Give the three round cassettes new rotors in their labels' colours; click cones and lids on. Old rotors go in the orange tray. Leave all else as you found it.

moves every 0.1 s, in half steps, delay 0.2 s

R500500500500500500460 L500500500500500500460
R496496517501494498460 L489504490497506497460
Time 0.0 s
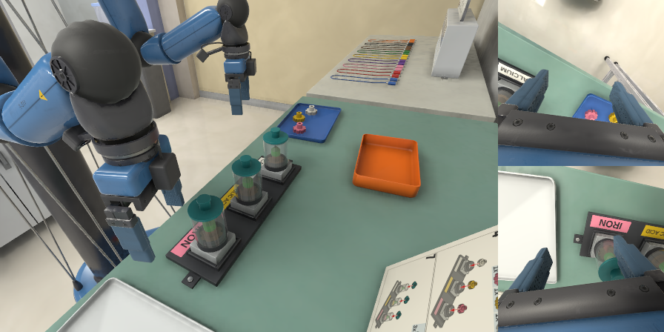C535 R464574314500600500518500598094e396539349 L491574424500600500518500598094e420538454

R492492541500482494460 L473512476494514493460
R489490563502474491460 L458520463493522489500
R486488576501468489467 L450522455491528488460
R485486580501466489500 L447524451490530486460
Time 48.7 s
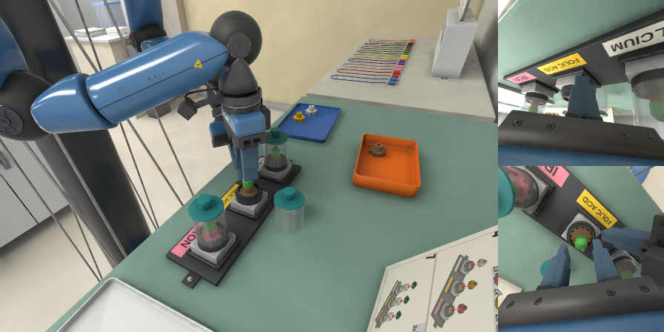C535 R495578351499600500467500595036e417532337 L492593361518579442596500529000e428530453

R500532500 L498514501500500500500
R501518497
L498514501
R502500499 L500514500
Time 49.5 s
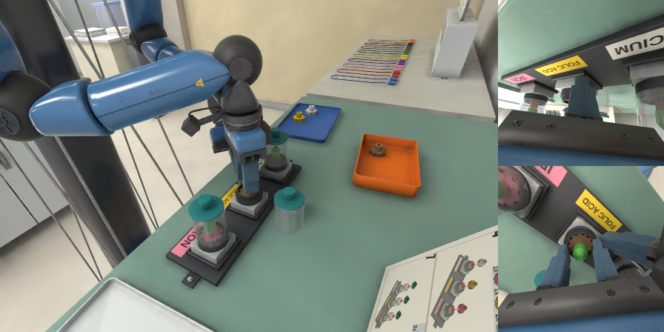C535 R495585351500600500467500594036e417533337 L492593361519578440596500530000e428530453

hold
hold
hold
R502496499
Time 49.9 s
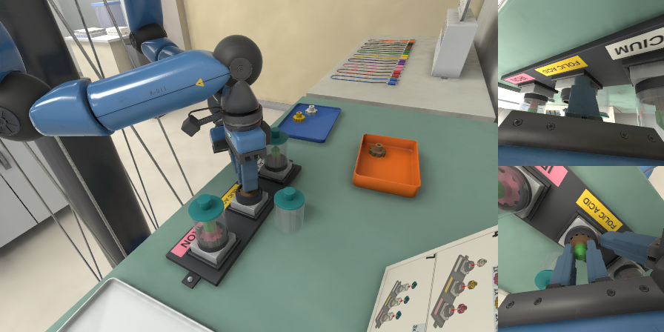C535 R495585350500600500467500595020e417533337 L492593361519578440596500530000e428530453

R502490499
R502486499
R502490499
R502488499
R502486499
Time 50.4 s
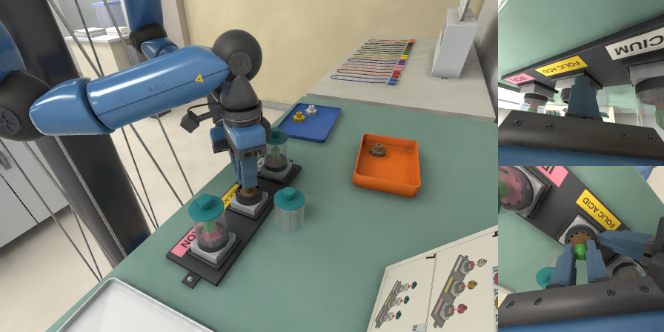C535 R495582351500600500467500594020e417533337 L492593361519578440596500530000e428530453

R502492499
R502498499
hold
hold
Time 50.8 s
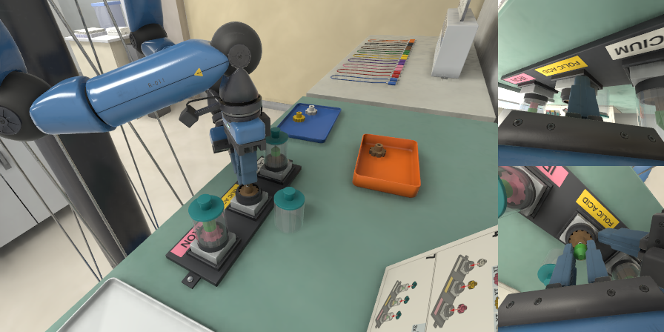C535 R495580351500600500467500594020e417533337 L492593361519578440596500530000e428530453

hold
hold
R503502496
hold
R504500498
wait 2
R503488479 L498496505516500505500
R505478453 L496478511530500510500
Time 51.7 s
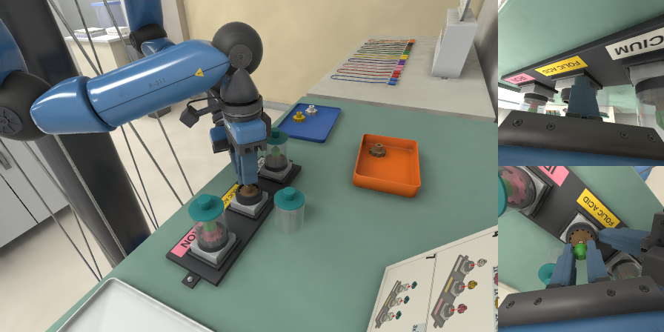C535 R495580350500600500467500595020e417532337 L492593361519578440596500530000e428530453

R508482422 L500458504532500511500
R509492402 L500454500535500512500
R507496394 L503460487537500511500
R506498396 L507468474537500511534
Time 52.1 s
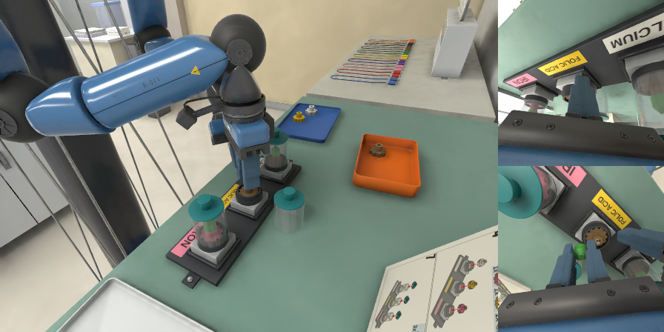C535 R497577338500600500467499594020e418532335 L492587362513589457596500529000e434532448

R507498411 L510478466535500512500
R507498429 L510484462535500512500
R503500461 L511486463534500510500
L508486467530500510500
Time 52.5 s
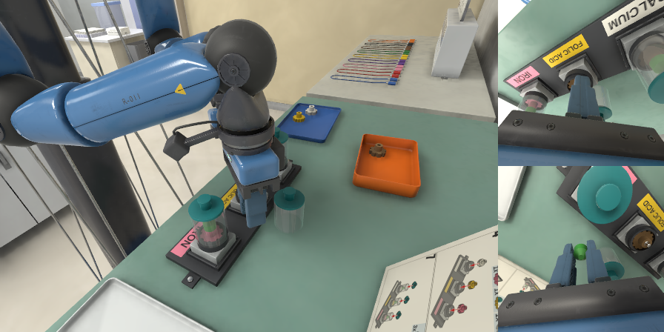C535 R498576317500600501467499595020e422532331 L493581356505598482596500529000e448533430

L504490480519500506500
R499498503
hold
hold
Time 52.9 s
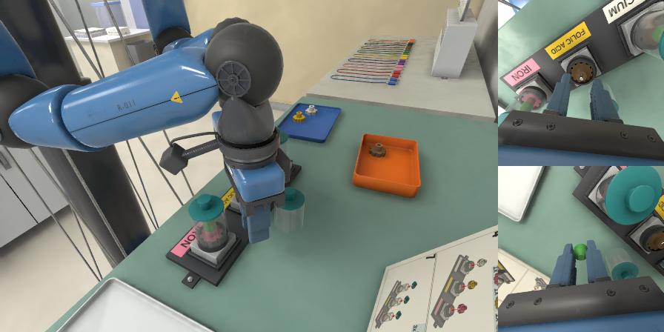C535 R498576313499600500467500595020e422532331 L495579350500600501596500529034e455532418

R500500500
hold
hold
hold
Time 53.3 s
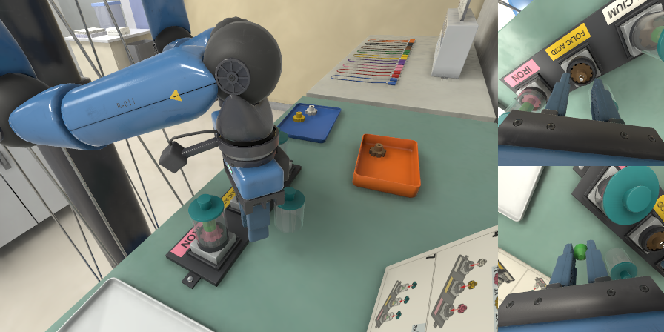C535 R498576314500600500467500594020e422532331 L495579351500600500596500529034e455532418

hold
hold
hold
R499498503
